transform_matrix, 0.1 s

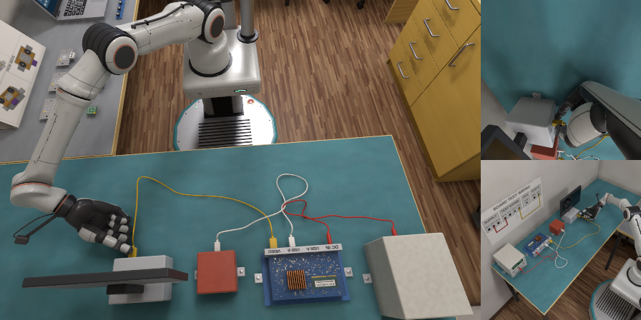R 755 -249 53, 58 82 -3, -13 5 -99, 0, tips 16 56 174, 28 84 179, 10 64 89, -14 61 79, -31 60 72. Base. Camera 885 90 841, -44 -1 -90, 7 100 -4
matrix: 0.808 -0.125 0.575 0.755 -0.574 0.050 0.817 -0.249 -0.131 -0.991 -0.032 0.053; gripper: 0.000; thumb: 0.016 0.056 0.174; index: 0.028 0.084 0.179; middle: 0.010 0.064 0.089; ring: -0.014 0.061 0.079; little: -0.031 0.060 0.072
base: 0.000 0.000 0.000

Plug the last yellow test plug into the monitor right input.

matrix: 0.809 -0.121 0.576 0.755 -0.574 0.048 0.817 -0.250 -0.126 -0.992 -0.030 0.052; thumb: 0.017 0.054 0.174; index: 0.029 0.085 0.179; ring: -0.015 0.061 0.079; little: -0.031 0.059 0.073
